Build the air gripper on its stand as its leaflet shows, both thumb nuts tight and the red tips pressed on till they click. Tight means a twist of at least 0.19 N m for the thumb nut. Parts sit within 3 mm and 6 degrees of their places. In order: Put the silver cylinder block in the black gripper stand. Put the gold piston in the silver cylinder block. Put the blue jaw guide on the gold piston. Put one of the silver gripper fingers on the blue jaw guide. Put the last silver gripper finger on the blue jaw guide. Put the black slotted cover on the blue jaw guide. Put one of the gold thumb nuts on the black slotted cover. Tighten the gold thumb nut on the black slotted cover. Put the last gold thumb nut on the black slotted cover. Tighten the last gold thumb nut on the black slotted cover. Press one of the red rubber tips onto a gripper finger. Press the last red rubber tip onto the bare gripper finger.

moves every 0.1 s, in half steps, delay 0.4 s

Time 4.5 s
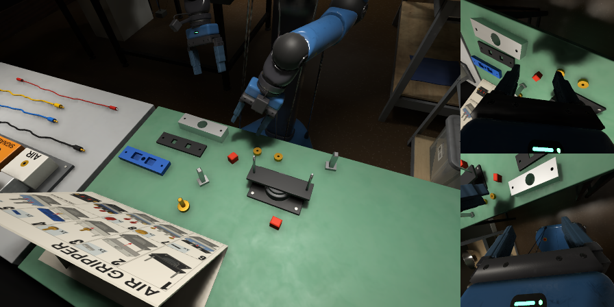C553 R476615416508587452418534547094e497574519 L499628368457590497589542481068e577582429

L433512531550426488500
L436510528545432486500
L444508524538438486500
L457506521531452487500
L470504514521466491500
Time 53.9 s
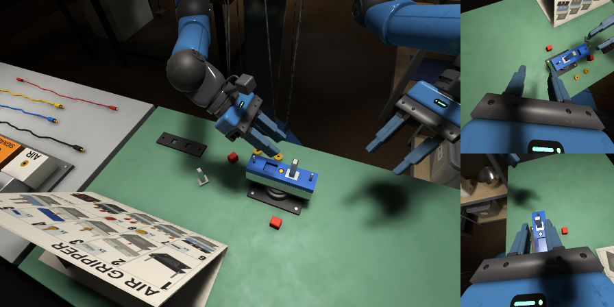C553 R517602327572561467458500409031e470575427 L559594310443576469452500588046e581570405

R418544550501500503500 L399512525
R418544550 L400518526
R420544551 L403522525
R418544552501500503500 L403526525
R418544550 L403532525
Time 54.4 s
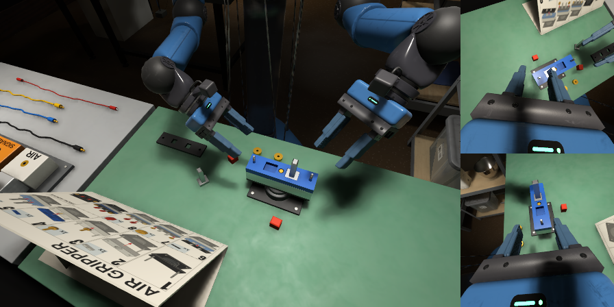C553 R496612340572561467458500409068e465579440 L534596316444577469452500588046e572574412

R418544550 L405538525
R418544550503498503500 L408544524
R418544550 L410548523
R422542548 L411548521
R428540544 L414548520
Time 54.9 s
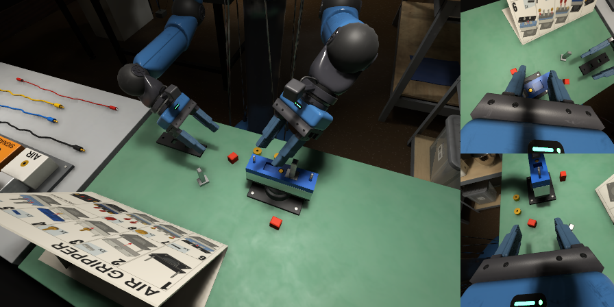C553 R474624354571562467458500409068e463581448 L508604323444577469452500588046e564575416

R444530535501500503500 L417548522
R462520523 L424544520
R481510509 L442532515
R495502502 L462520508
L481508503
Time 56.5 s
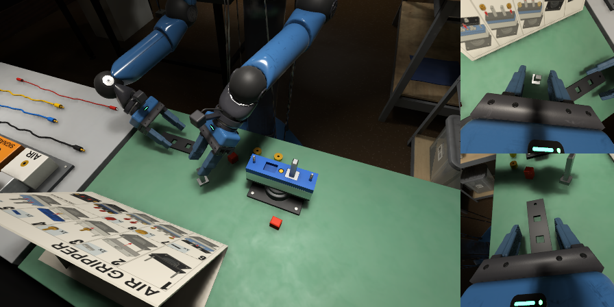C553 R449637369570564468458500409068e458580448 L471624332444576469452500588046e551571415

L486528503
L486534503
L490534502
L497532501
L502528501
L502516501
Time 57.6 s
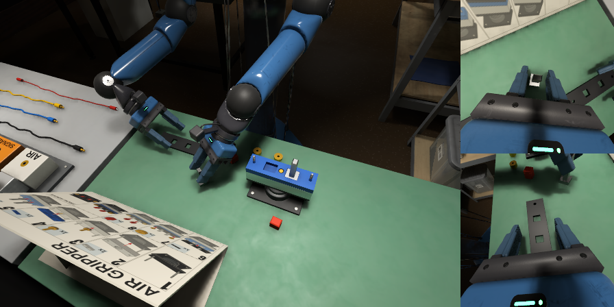C553 R449638369570564468458500409068e458580448 L469635333443576469452500588038e548570413

hold
hold
hold
hold
hold
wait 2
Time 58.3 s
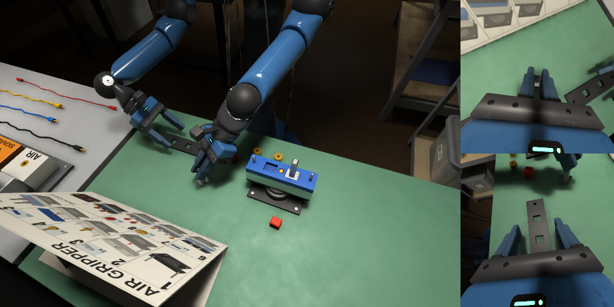C553 R449637369570564468458500409068e458580448 L469635333443576469452500588015e548570413

L500482500500502500500
L502460496500506500500
L512444481500514500500
L525440467500524500500
L534444454500530500500
L542454450500534500500
L548462457500536500500
L553464472500536500500
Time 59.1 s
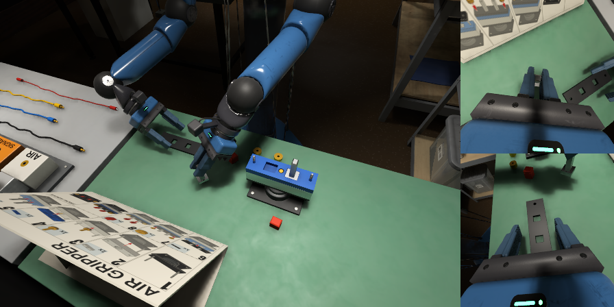C553 R449637369570564468458500409068e458580448 L470626330441577473459500591015e550569410

L559466488500534500500
R501498503 L565466501500534500500
L570468514500536500500
L573470522500536500500
L575472527500536500500
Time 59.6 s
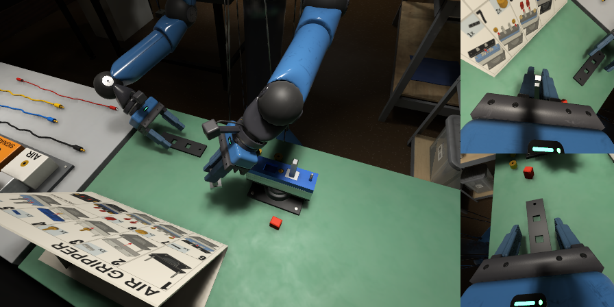C553 R449638369570564468458500409068e458580448 L483615319436576493490500600015e553561396

L576474530502536501500
L573484528503534499500
L561496525501530498500
L536516517501520498500
L512528507501510498500
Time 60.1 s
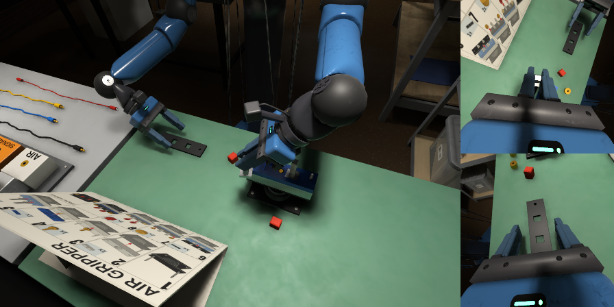C553 R449637369570564468458500409068e458580448 L503606324437576514524501597015e561561393

L501520503
hold
hold
L500498500
hold
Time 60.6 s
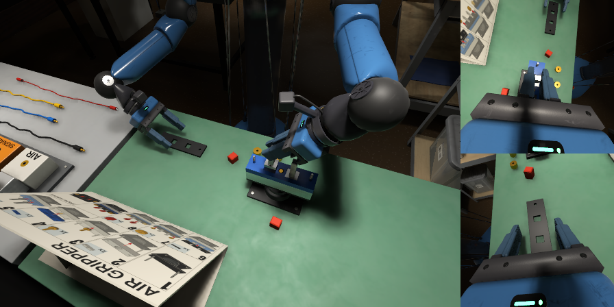C553 R449637369569564468458500409068e458580448 L514609328441576527542500591015e564559391

L500502500499500502500
L497508501
L499510502
L499510502
L500510500
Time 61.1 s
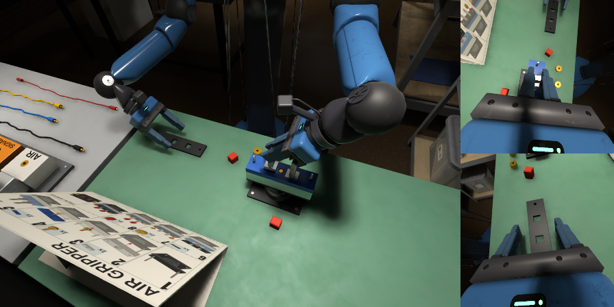C553 R449637369570564468458500409068e458580448 L514609328441576527542500591015e564560391

L500510500
L500508500
L500508500
L500506500
hold
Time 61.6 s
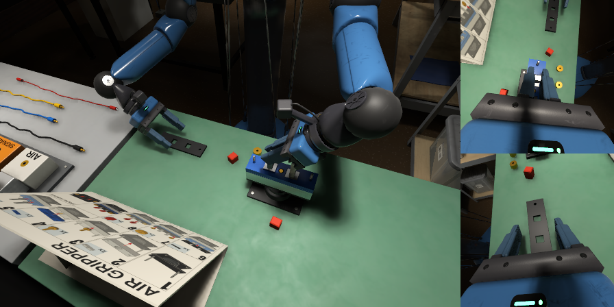C553 R449637369570564468458500409068e458580448 L513612329441576527542500591015e564559391

hold
hold
L501500498
hold
R500500500
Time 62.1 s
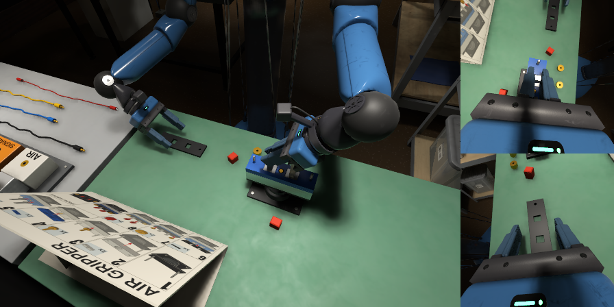C553 R449637369570564468458500409068e458580448 L513613329441576527542500591015e564559390

L500500500
L500500500500500500516
hold
hold
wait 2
L500500500
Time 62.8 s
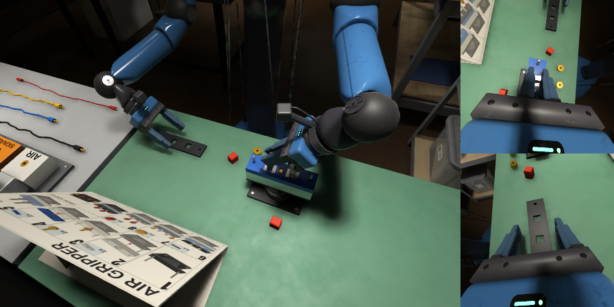C553 R449638369570564468458500409068e458580448 L513613328441576527542500591015e564559390

R504502500 L502492501
R515512495 L504474500
R521522491 L513460495
R516524494 L529454488
R509520495 L540456482
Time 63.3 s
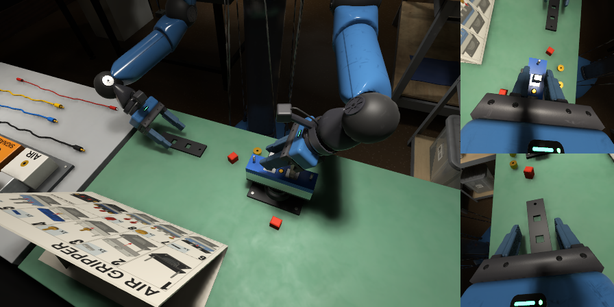C553 R450638369570564468458500409068e458580448 L513613328441576527542500591031e564559390

R505512498 L540468482
R502502501502502501500 L529482488
L515492495
R499500502500500500500
R500500500
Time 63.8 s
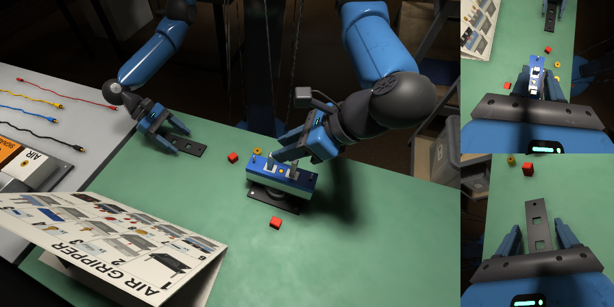C553 R453643367570564468458500409068e458580447 L521602325441576527542500591031e567558388

R500500500500500500468
hold
hold
hold
hold
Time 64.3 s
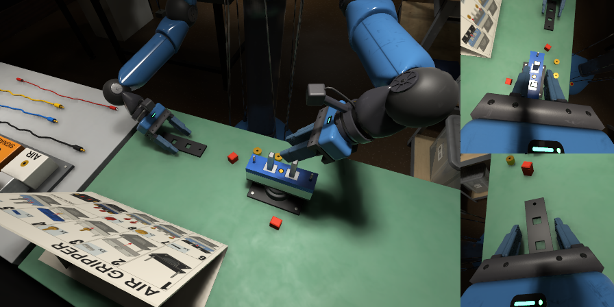C553 R453643367569565468458500409068e458580447 L523601324441576527542500591031e568557388

hold
hold
hold
hold
hold
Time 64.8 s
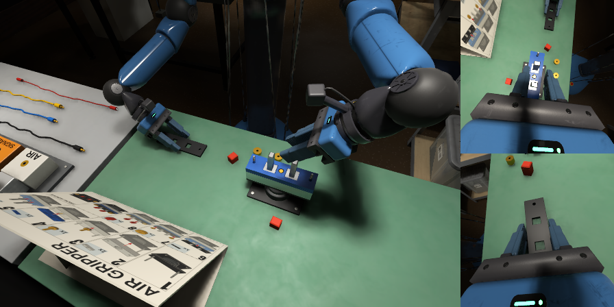C553 R453643367569565468458500409045e458580447 L523601324441576527542500591031e568557388

R500478500 L517504507501500498522
R501452498 L535512515499498497500
R509426493 L556518526500496496500
R522410488 L572526534500496494500
R545412475 L582534538501496492500
R563422463 L582542536501496492500
R575434455 L569554531500498494500
R580442449 L551566523500498494500
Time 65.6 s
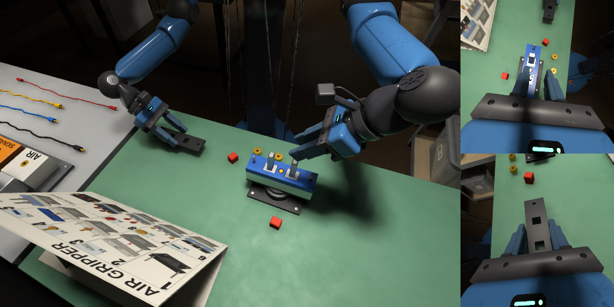C553 R454631366569565468458500409045e461581450 L532604328443578526540499592037e572563394

R582448448 L528574512500498496500
R582452448 L509574504
R585458447 L502560501499500497500
R588462444498500499500 L500540500
R591472443 L500520500
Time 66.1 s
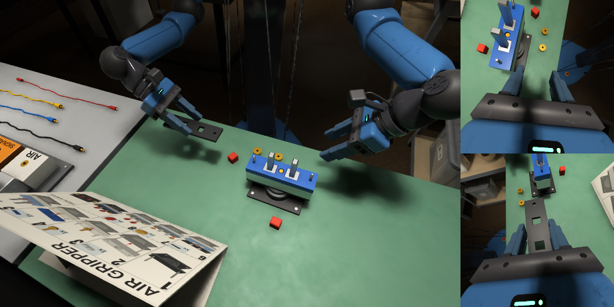C553 R473612355569565468458501409045e463581447 L550619336447581525537496593053e578568402

R591480443
R593486443
R591492443
R588496444
R580500449
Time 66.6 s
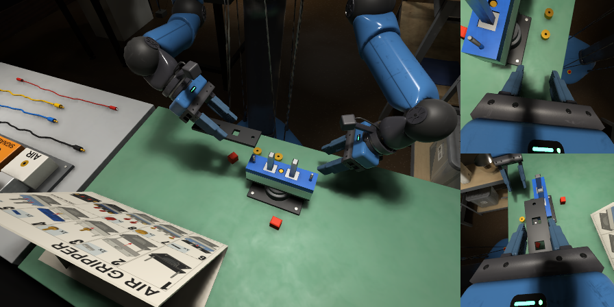C553 R498603340569565468458500409045e466578436 L550631336447582524537496593053e578568400

R557510463
R530518480
R509514493
hold
R497500501
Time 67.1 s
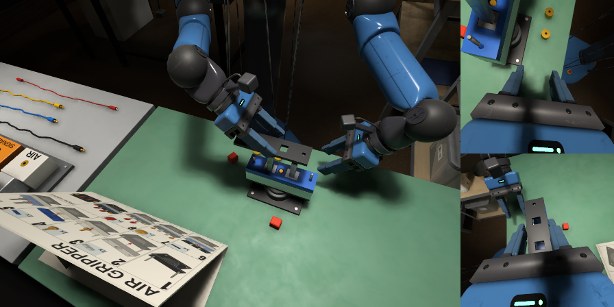C553 R522602325569565469458501409045e473573422 L551631336448582524537496593053e578568401

hold
hold
R500504500
R500508500498500499500
R498510499
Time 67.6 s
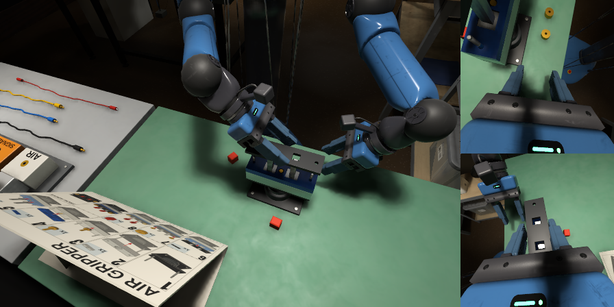C553 R524604324569565468458500409045e473573422 L550631336448582524537496593053e578568401

R497510501
R499508502
R499510502
R500510500
R500508500
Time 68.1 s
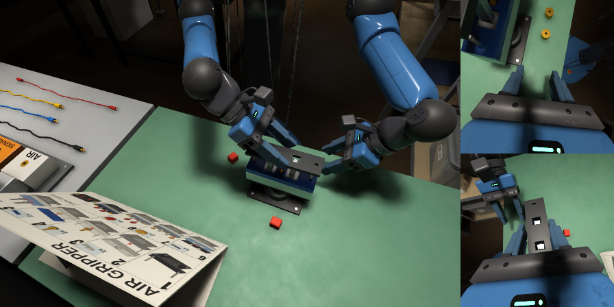C553 R524606324569564468458500409045e473573422 L551631336448582524537496593053e578568401

R500508500
R501510503
R501510503
R500508500
R500508500
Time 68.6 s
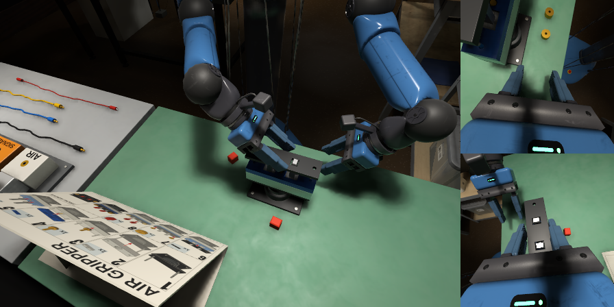C553 R524610324569564468458500409045e473573422 L550631336448582524537496593053e578568401

R500510500
R499510502
R499508502
R499510502
R500510500
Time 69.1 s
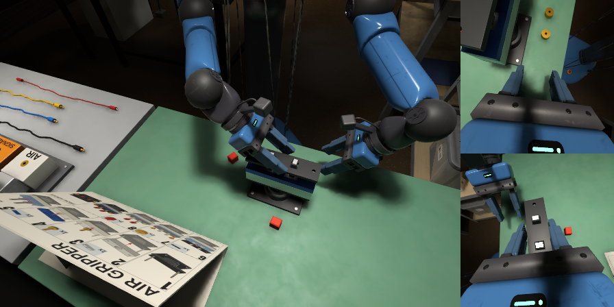C553 R524613324569564468458500409045e473573422 L550631336448582524537496593053e578568401

R500510500
R500508500
R499508502
R499510502
R499510502
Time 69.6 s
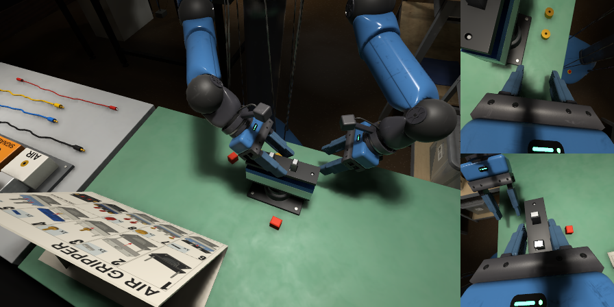C553 R524616324569564468458500409045e473573422 L550631336448582524537496593053e578568401

R500508500
R500508500
R500510500
hold
R500498500
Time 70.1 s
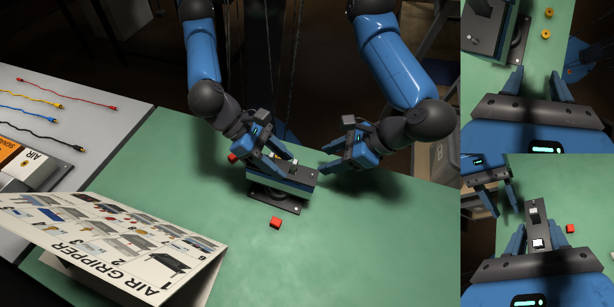C553 R524618324569564468458500409045e473573422 L550631336448582524537496593053e578568401

hold
hold
hold
hold
hold
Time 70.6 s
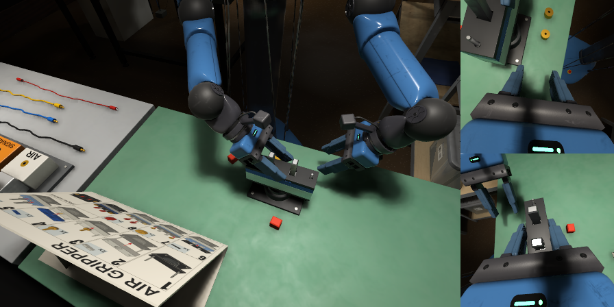C553 R524619324569564468458500409045e473573422 L550631336448582524537496593053e578568401

R499500502500500500516
hold
hold
hold
hold
hold
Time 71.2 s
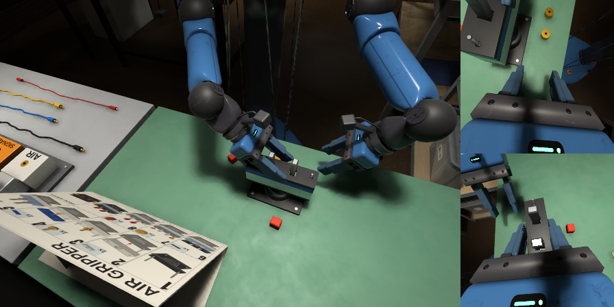C553 R524619324569564467458500409045e473573422 L550631336448582524537496593053e578568401

R500498500
R500486500
R498470499
R490458504
R479452509
R465456516
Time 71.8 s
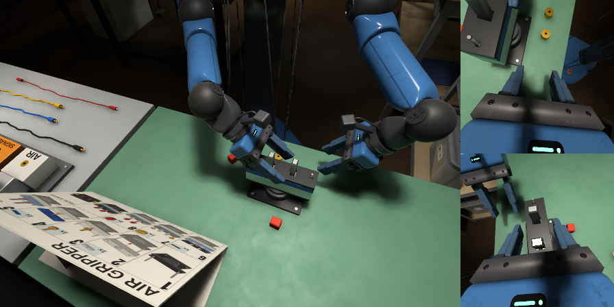C553 R524618324569564468458500409061e473573422 L550631336448582524537496593053e578568401

R457462521
R459474520
R470482514
R484490506
R497496503
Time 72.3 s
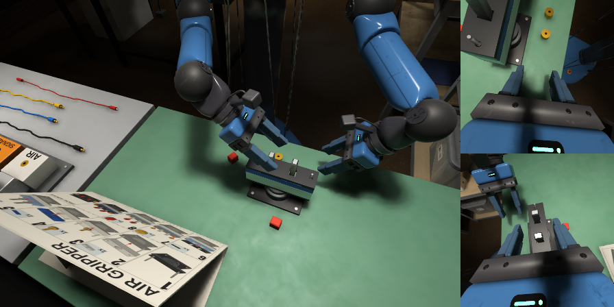C553 R517607327569564467458500409061e471575426 L551631336447582524537496593053e578568401

hold
hold
R496506509494492508492
R490512520488482519500
R485520531480472526500
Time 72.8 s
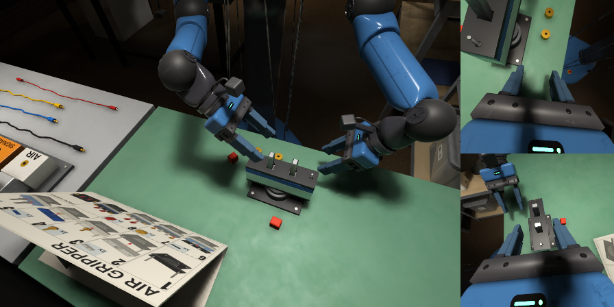C553 R513604329569564467458500409061e469576427 L550631336448582524537496593053e578568401

R483526541475462535500 L497498501501500498500
R480530548475456539500 L485492509499494491500
R477530549475452539500 L472484516499488482500
R477532551477448540500 L460484522497484475500
R477530551479448539500 L453486524497482471500
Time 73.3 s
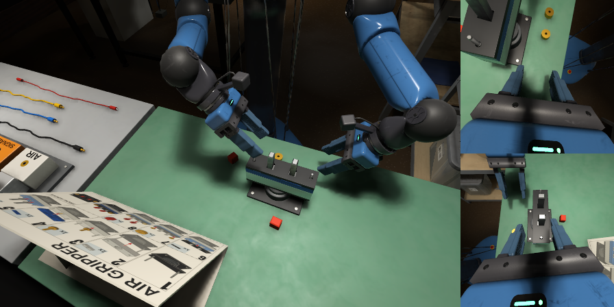C553 R510609335562573471479480404053e470577431 L550631336448582524537496593053e578568401

R477530551482446538500 L452492528496480468500
R477530549485444537500 L452500526495478470500
R477530549487442536500 L456512523493478471500
R477530549488440534500 L458522522493478471500
R477530549493440532500 L460532522493478471500
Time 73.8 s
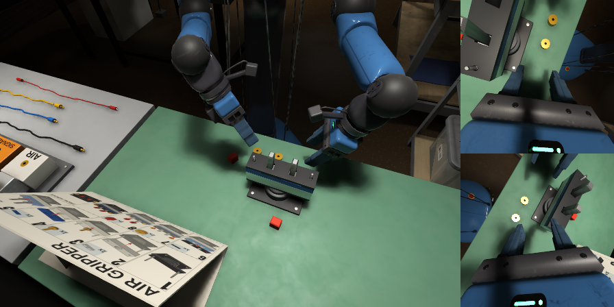C553 R503617349544588480536463415053e470579439 L540628342466593515521491597053e570574412

R475530550496440531500 L461538521492478473500
R476528548498438532500 L466538518490482476500
R477528549500438530500 L474528515492486484500
R478526547503440525500 L485514509495492491500
R480524544504446521500
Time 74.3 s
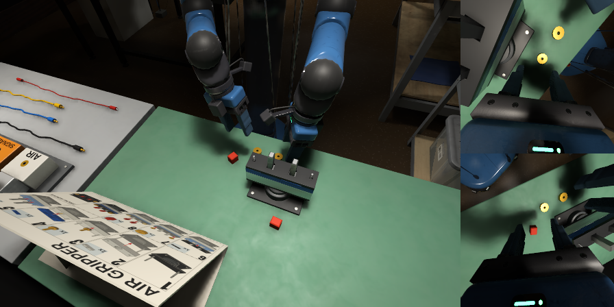C553 R496626364520598491588478459053e471581446 L527635349493600503496497600053e564576420

R484518532506458518500 L500500500
R491512522505472513500
R495506511502486505500
hold
R500500500500500500500
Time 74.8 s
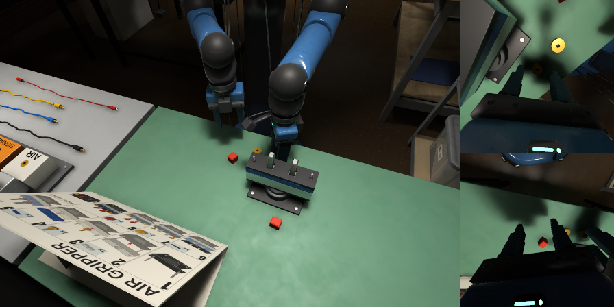C553 R491632375502600499600498506053e471581452 L525638350499600499491501600053e561576422

L500500500
R500498500 L500502500500500500492
L500514500
L498528499501500498500
L500532500
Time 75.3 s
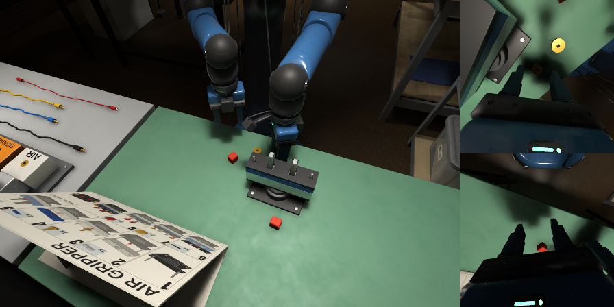C553 R491633376500600500600500509053e470582453 L525638350499600499491500600053e561576422

R500500500 L500526500
L500514500
L500504500
hold
L500500500500500500468
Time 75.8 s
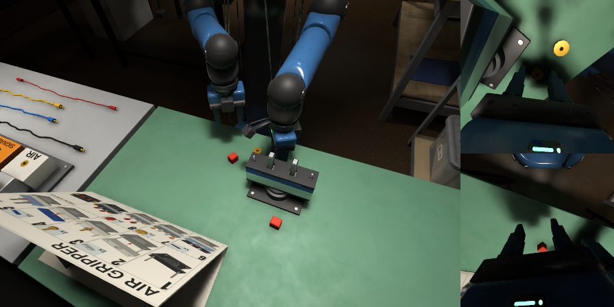C553 R490633376500600500600500509053e470582453 L525645350500600500491500600045e561576421

hold
hold
hold
hold
hold
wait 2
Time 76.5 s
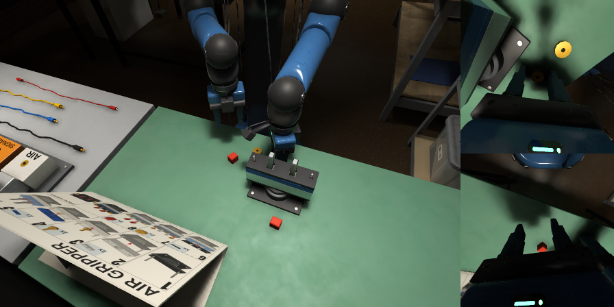C553 R491633376500600500600500509053e470582453 L525646350500600500491500600036e561576420

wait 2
L502482501
L504462502500496500500
L517442501500492500500
L530430500502486501500
L545426491502478501500
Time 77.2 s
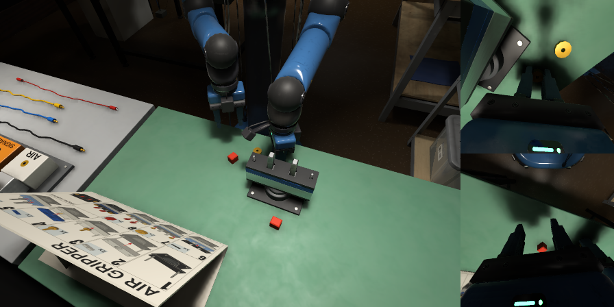C553 R491633375500600500600500509053e470582453 L525643350500600500490500600022e561576421

L551428476500472500500
L540438450500470500500
L524446426501470498500
L510454413501470498500
L503460410500472500500
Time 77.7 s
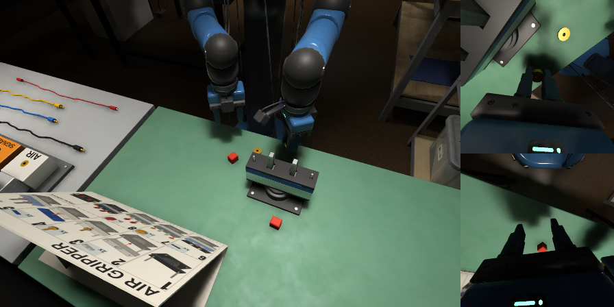C553 R491633376500600500600500509053e470582453 L534626348499600500475500597022e564577421

L500464416500474500500
L500470426498478499500
L500488448497484501500
L501506472497490501500
L499508491
